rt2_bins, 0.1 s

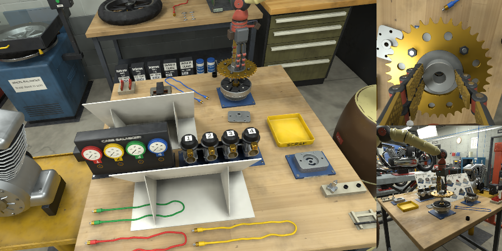R 678 -228 201, 0 -1 -100, 30 -96 1, 52. Base. Camera 806 825 810, 9 -72 -69, -100 -5 -8

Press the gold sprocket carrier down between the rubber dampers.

0 128 128 126 128 128 128 172 128 128 128
